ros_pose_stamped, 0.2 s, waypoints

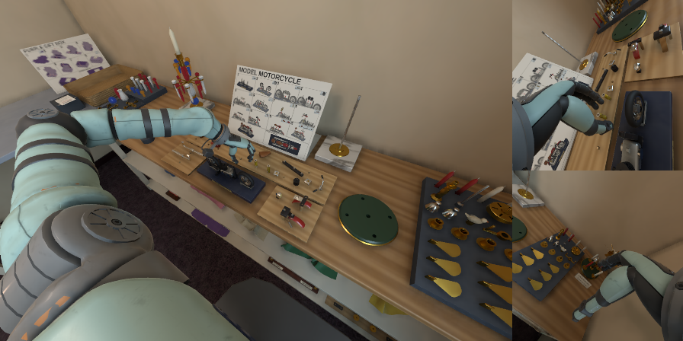R 377 -455 1149, 0 0 -100, 100 0 0, 81, tips 13 -10 103, 18 89 104, 3 90 105. L 456 351 895, 0 0 -100, -74 67 0, 33, tips 12 -17 105, 20 -62 106, 5 -62 105. Base. Head 33 44. Camera 125 44 1364, 51 39 -77, 54 -84 -7
right_pose: {position: {x: 0.3767, y: -0.4555, z: 1.1488}, orientation: {x: -0.707, y: -0.707, z: 0.000, w: 0.003}}
right_gripper: {position: 0.0806}
right_thumb: {thumb_x: 0.0126, thumb_y: -0.0103, thumb_z: 0.1033}
right_index: {index_x: 0.0178, index_y: 0.0890, index_z: 0.1043}
right_middle: {middle_x: 0.0034, middle_y: 0.0896, middle_z: 0.1053}
left_pose: {position: {x: 0.4563, y: 0.3513, z: 0.8951}, orientation: {x: 0.405, y: -0.914, z: -0.001, w: 0.000}}
left_gripper: {position: 0.0330}
left_thumb: {thumb_x: 0.0125, thumb_y: -0.0167, thumb_z: 0.1046}
left_index: {index_x: 0.0201, index_y: -0.0625, index_z: 0.1059}
left_middle: {middle_x: 0.0051, middle_y: -0.0622, middle_z: 0.1054}
base: {forward: 0.0000, left: 0.0000, turn_left: 0.000}
head: {pan: 0.575, tilt: 0.769}

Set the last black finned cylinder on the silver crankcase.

right_pose: {position: {x: 0.3769, y: -0.4554, z: 1.1488}, orientation: {x: -0.707, y: -0.707, z: 0.000, w: 0.003}}
left_pose: {position: {x: 0.4739, y: 0.3071, z: 0.8816}, orientation: {x: 0.464, y: -0.886, z: -0.002, w: 0.001}}
left_gripper: {position: 0.0333}
left_thumb: {thumb_x: 0.0126, thumb_y: -0.0165, thumb_z: 0.1046}
left_index: {index_x: 0.0201, index_y: -0.0626, index_z: 0.1058}
left_middle: {middle_x: 0.0051, middle_y: -0.0623, middle_z: 0.1054}
base: {forward: 0.0000, left: 0.0002, turn_left: 0.000}
head: {pan: 0.573, tilt: 0.768}
